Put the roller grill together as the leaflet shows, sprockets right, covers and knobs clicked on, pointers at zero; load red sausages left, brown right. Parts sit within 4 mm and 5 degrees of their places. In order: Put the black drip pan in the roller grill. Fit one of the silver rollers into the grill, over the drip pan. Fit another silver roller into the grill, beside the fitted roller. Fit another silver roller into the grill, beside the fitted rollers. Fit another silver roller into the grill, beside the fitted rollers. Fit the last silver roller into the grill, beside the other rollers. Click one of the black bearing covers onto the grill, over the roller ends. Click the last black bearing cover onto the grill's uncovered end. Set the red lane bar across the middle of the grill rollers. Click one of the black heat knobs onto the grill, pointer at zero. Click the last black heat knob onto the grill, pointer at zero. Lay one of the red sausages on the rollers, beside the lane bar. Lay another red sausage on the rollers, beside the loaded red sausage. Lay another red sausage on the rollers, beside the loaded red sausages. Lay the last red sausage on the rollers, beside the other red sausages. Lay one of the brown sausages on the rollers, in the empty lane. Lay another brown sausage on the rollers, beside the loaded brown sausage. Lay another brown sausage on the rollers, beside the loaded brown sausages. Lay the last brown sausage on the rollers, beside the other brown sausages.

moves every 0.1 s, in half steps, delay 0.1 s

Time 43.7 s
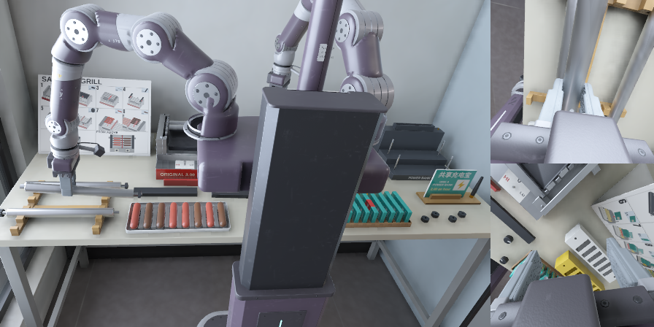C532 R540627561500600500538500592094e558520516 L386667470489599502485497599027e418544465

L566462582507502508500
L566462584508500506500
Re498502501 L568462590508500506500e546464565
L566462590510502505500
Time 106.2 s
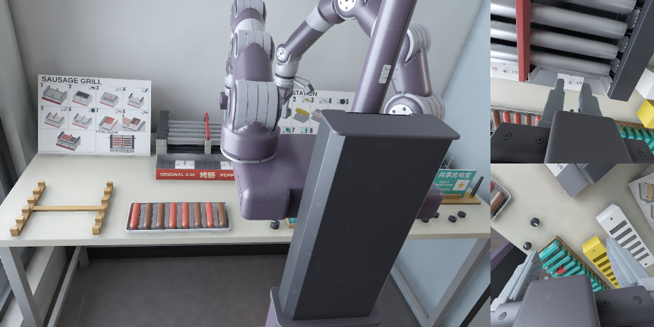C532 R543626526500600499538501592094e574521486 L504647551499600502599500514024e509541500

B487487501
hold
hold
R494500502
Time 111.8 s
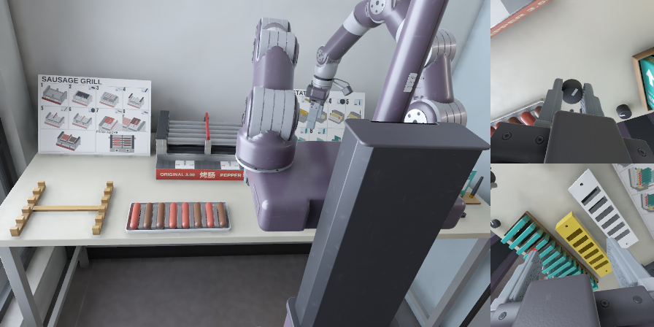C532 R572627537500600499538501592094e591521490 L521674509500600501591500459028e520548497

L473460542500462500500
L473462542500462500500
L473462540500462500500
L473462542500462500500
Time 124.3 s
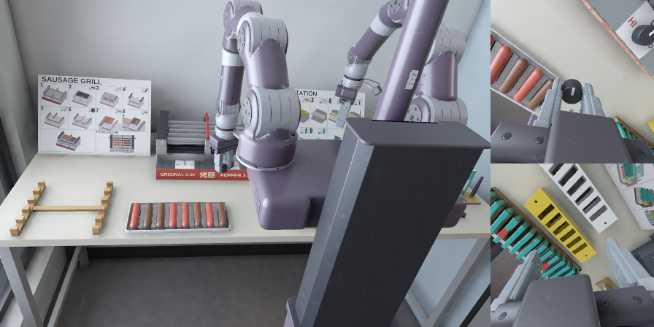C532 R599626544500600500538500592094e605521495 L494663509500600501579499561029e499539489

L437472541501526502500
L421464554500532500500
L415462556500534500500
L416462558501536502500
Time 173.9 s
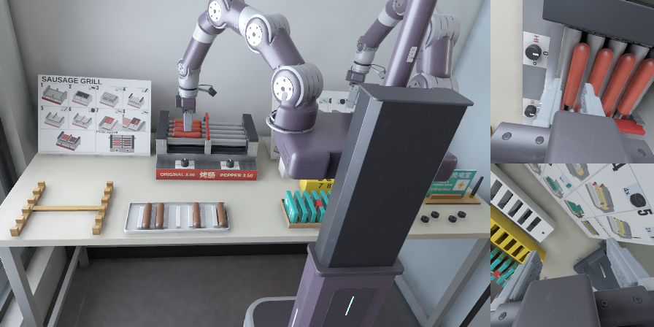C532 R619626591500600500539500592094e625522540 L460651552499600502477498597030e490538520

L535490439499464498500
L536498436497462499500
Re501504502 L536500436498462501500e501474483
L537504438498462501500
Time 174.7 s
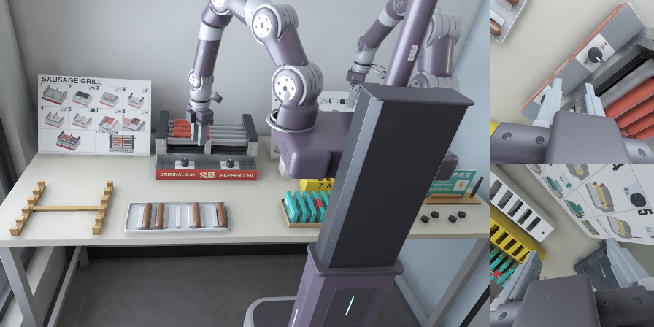C532 R619626591500600500539500592094e625522540 L473654526499600501429499571030e490530512

L537526438500462500500
L536526436500462500500
L536526436500462500500
L536528436500462500500
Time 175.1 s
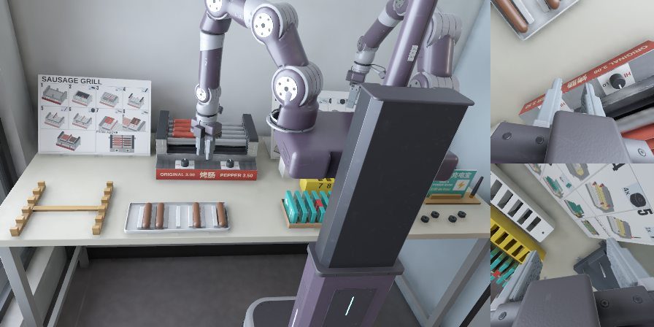C532 R619626591500600500539500592094e625522540 L480660513499600501412499548030e488533508

L538528435502462499500
L536526436500460500500
L536526436500460500500
L536528436500462500500
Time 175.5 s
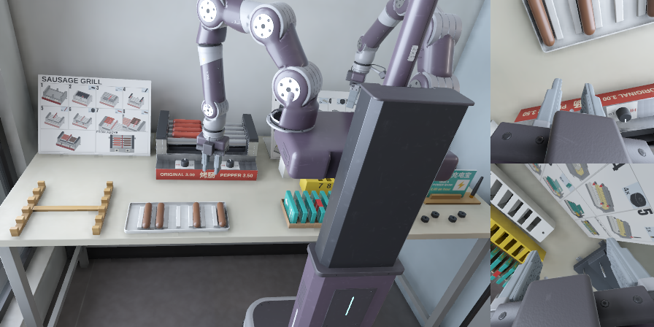C532 R619626591500600500539500592094e625522540 L487666500499600501402499521030e483540501

L535528439500464500500
L535526439498462501500
L534524441498464501500
L528520449498470501500
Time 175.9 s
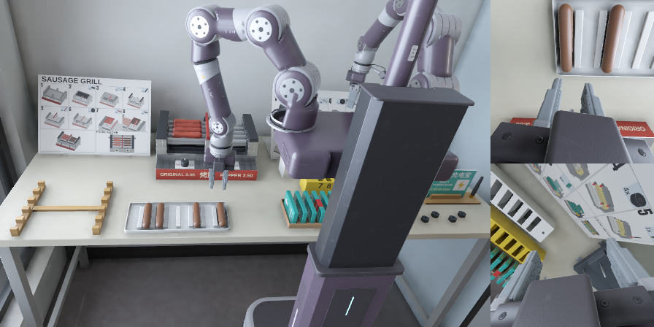C532 R619626591500600500539500592094e625522540 L494672487499600501400499495030e477548491

L522516462498478501500
L512508479500488500500
L506500494500496500500
L502498499
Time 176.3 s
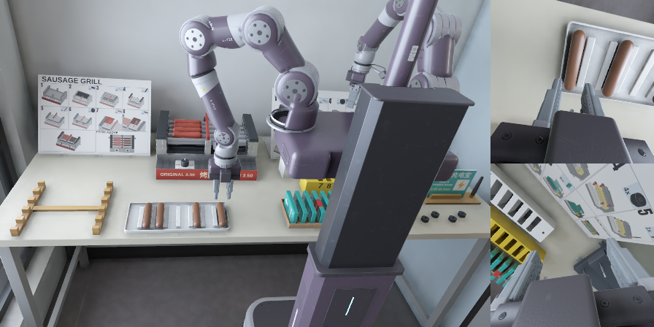C532 R619626591500600500539500592094e625522540 L497674482499600501401500484030e476551486

hold
hold
L501498497
hold
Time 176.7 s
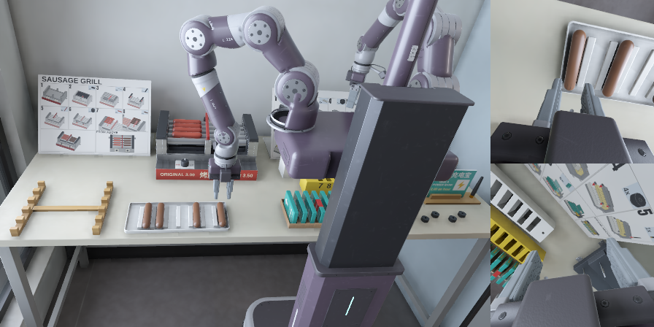C532 R619626591500600500539500592094e625522540 L496674482499600500401500484030e476551486

L505516488
L507542475
L507554475498498501500
L503554484
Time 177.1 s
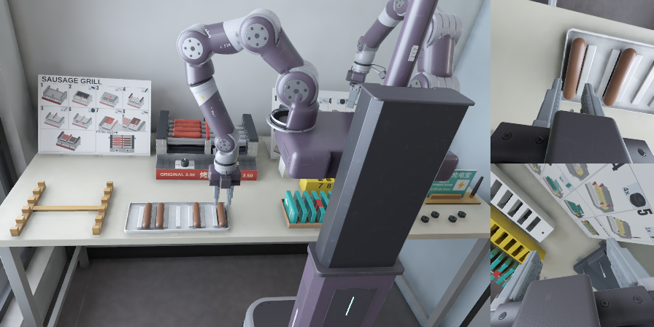C532 R619626591500600500539500592094e625522540 L497682478500600500401500484030e473560482

L502548493
L503538497
L502522499
hold
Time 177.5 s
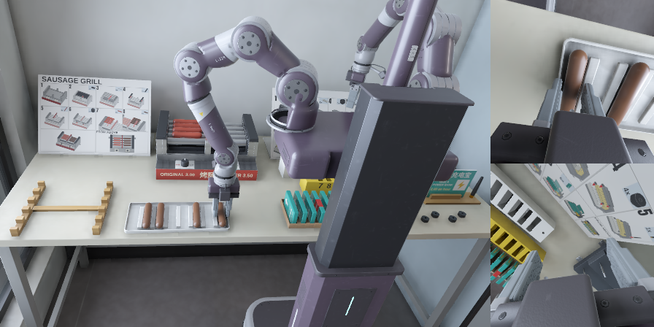C532 R619626591500600500539500592094e625522540 L497690478500600499401500483030e473568481

L501502497501500502488
hold
hold
hold
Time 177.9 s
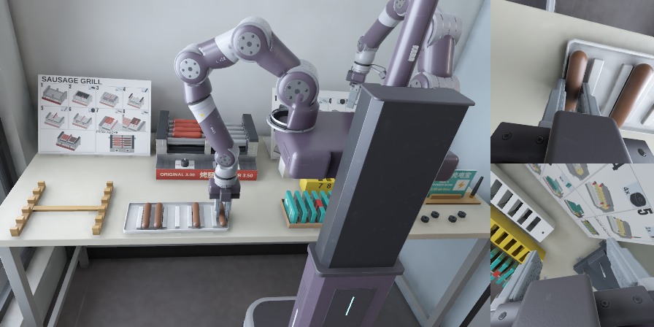C532 R619626591500600500539500592094e625522540 L498690478499600500401499483021e473568481

hold
hold
hold
hold
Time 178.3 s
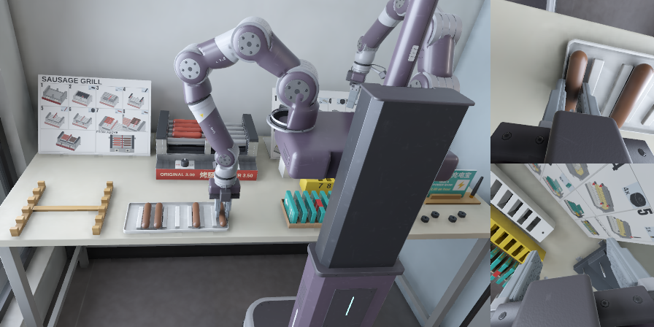C532 R619626591500600500539500592094e625522540 L498690478499600500401499483021e473568481

hold
hold
L497476499
L497450505501502502500
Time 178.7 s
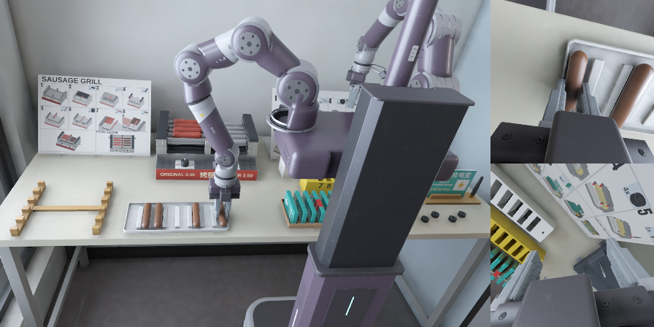C532 R619626591500600500539500592094e625522540 L497688478499600500401499483021e473567481

L499436532500514500500
L500436561500526500500
L501436582499534498500
L497436591501538497500
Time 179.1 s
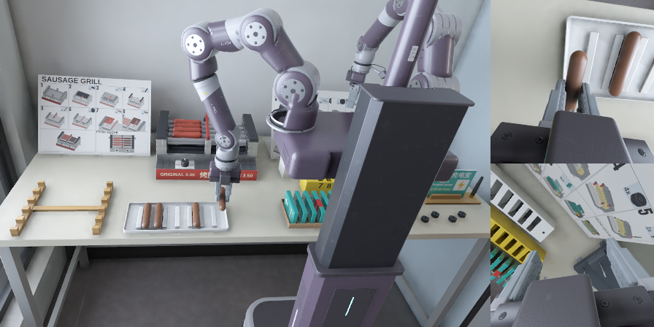C532 R619626591500600500539500592094e625522540 L497675489498600499400498499021e479552497

L498436593502540499500
L497436591502540499500
L497436591501538497500
L496434594501540497500
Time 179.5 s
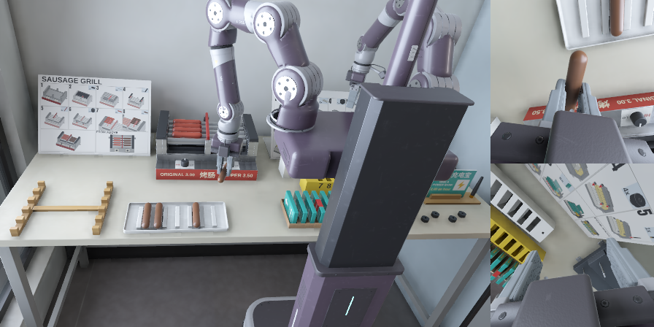C532 R619626591500600500539500592094e625522540 L496662508499600500404499526021e493536512

L496434594502540499500
L495438592502540499500
L493448592500540500500
L493462592500540500500
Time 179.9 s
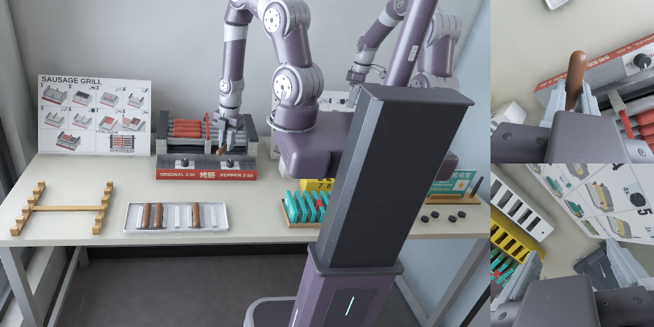C532 R619626591500600500539500592094e625522540 L496650528499600500415499553021e504525517

L496476594500540500500
L498490593501538497500
L496496594502538499500
L494498594502540499500
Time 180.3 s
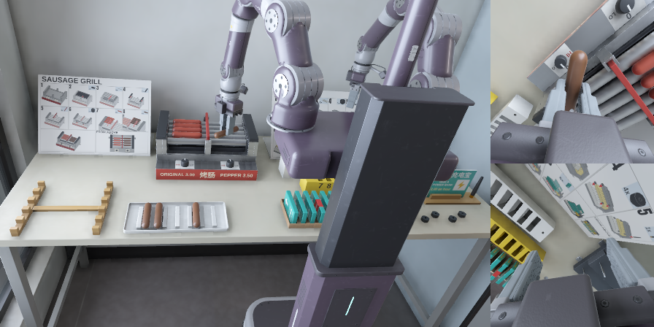C532 R619626591500600500539500592094e625522540 L495647548500600500433500574021e509526524

L495498592502540499500
L497498589502538499500
L495498590502538499500
L495496590503540501500
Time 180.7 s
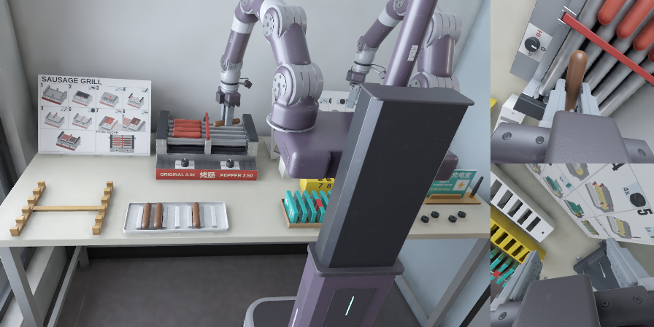C532 R619626591500600500539500592094e625522540 L494647567500600500456500590021e511533532

L495496592503540501500
L495498585502536499500
L496504568500528500500
L497508545503520501500
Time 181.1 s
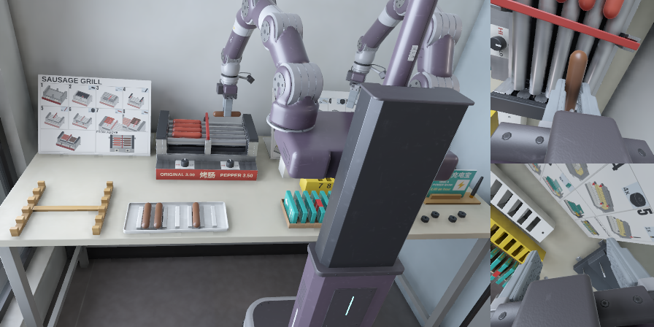C532 R619626591500600500539500592094e625522540 L494647585500600500481500598021e512542539

L498504521503510501500
L500500506502504499500
L501498497
hold
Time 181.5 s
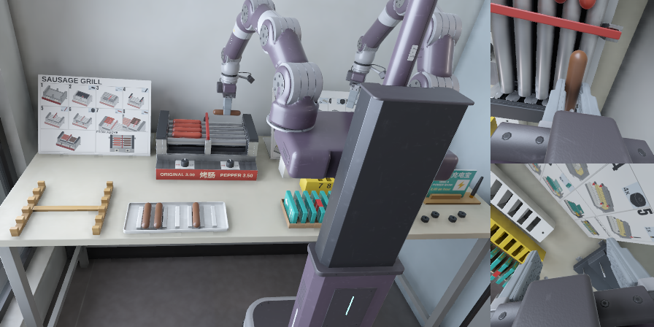C532 R619626591500600500539500592094e625522540 L494648588500600501486499599021e512544540

hold
hold
hold
hold
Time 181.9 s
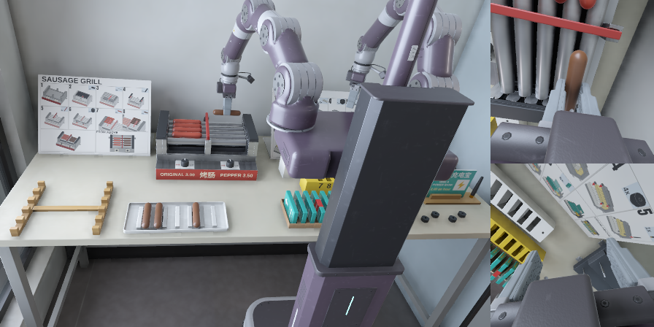C532 R619626591500600500539500592094e625522540 L493648588500600501486499599021e512544540

hold
L501500497
L501518497
L501536497
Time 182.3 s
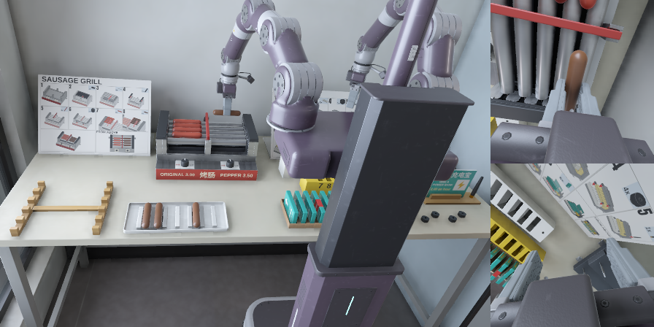C532 R619626591500600500539500592094e625522540 L494650588500600501486499599021e512545540

L499540498
L499536498
L501530497
L501524496
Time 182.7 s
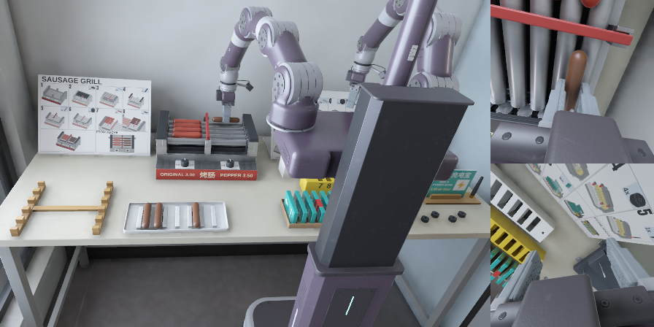C532 R619626591500600500539500592094e625522540 L493658588500600501486499599021e511552542

L501514497
hold
hold
hold
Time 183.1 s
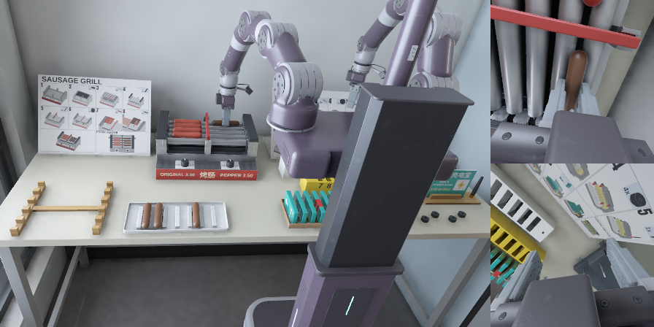C532 R619626591500600500539500592094e625522540 L493660588500600501486499599021e511553542

hold
hold
hold
hold
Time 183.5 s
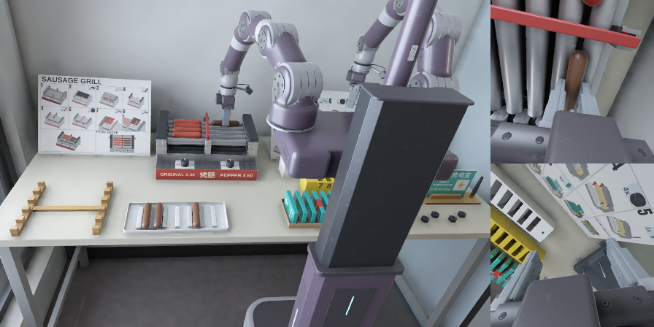C532 R619626591500600500539500592094e625522540 L493660588500600501486499599021e511553542

L501498497502500499510
L501498497502500499506
hold
hold
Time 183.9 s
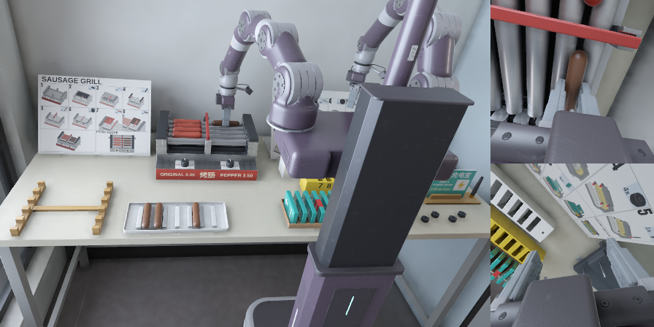C532 R619626591500600500539500592094e625522540 L493660588500600502486499599021e511553542

hold
hold
L501488497
L501464497
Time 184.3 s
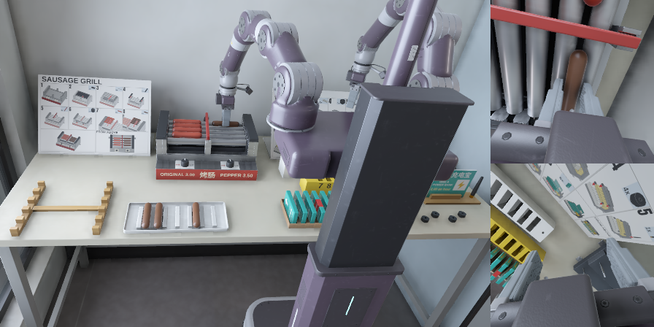C532 R619626591500600500539500592094e625522540 L493660588500600502486499599027e511553542

L500446487500496500500
L498448461498486501500
L495462437498474501503
L491480417498466501500
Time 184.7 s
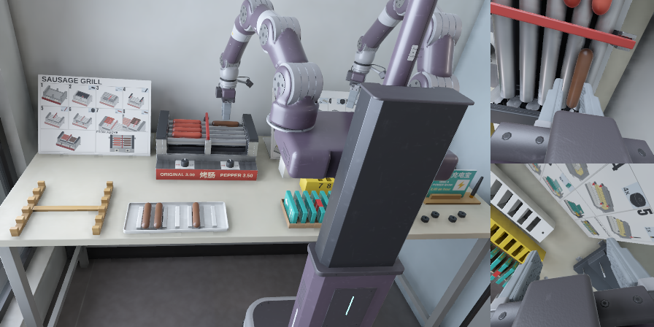C532 R619626591500600500539500592094e625522540 L492650581500600501476499597030e511541537

L490494407499462498500
L491500404499460498500
L489500405498460501500
L489498405498462501500
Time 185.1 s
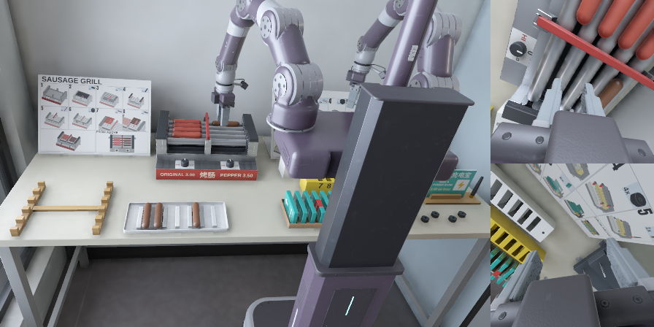C532 R619626591500600500539500592094e625522540 L490650562500600502450499587030e507533529

L491498404498460501500
L491498404498460501500
L491500404498462501500
L491502404498462501500
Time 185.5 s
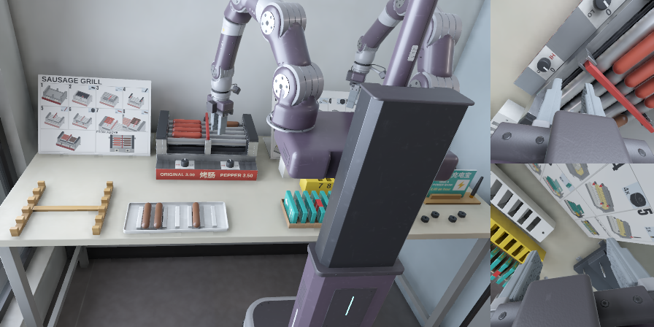C532 R619626591500600500539500592094e625522540 L487650543499600501428499570030e502528521

L491510404498460501500
L489524405498460501500
L488536403498460501500
L489540405498460501500
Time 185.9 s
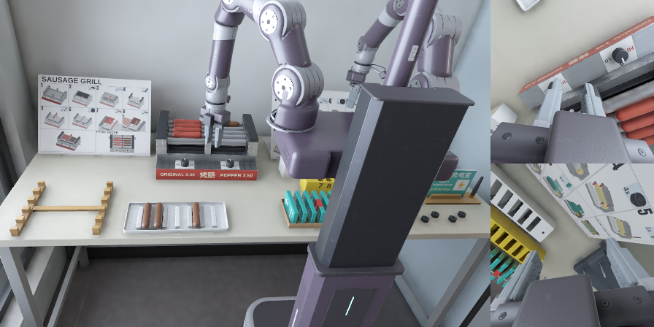C532 R619626591500600500539500592094e625522540 L484655523499600501411499546030e495530513

L491540404500462500500
Re500500500 L489538405500462500500e487540425
L487536406500462500500
L487538406498460501500
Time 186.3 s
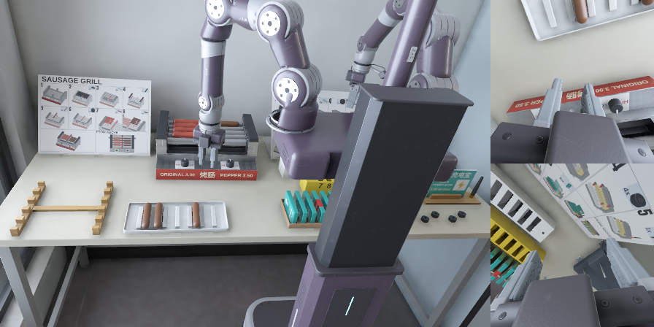C532 R619626591500600500539500592094e625522540 L481664504499600501402499520030e488537499

L488536407498460501500
L488538407498462501500
L488532416499466503500
L488526430499472503500
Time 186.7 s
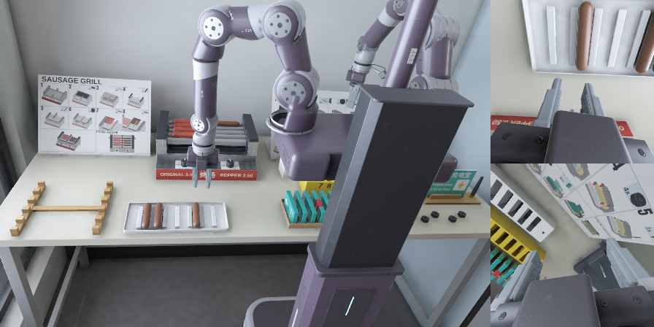C532 R619626591500600500539500592094e625522540 L479672485499600500400499493030e487546482

L493516452498480501500
L496506474500490500500
hold
L497498499
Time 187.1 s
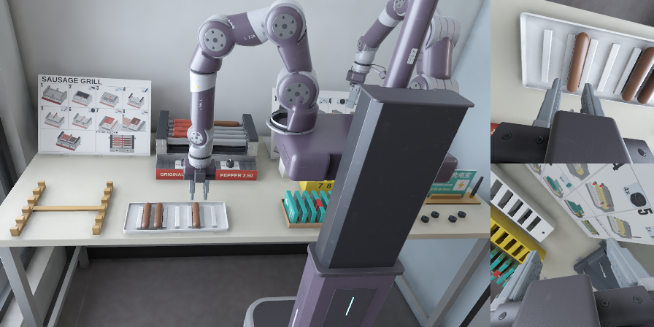C532 R619626591500600500539500592094e625522540 L478674478499600500401499484030e487548477

hold
hold
hold
hold
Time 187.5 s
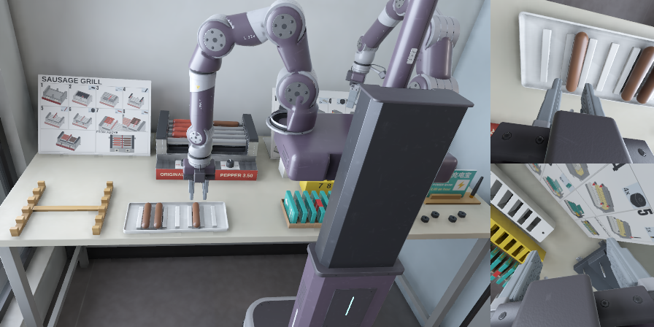C532 R619626591500600500539500592094e625522540 L477674478499600500401499484030e487548477

hold
hold
hold
L501502497
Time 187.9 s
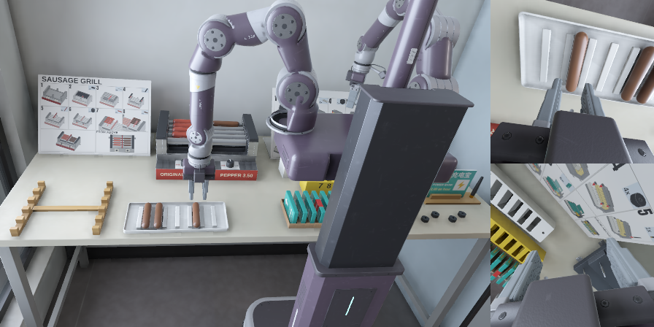C532 R619626591500600500539500592094e625522540 L477674479499600500401499484030e487548477

L502524485
L500548475
L502558479
L501554489
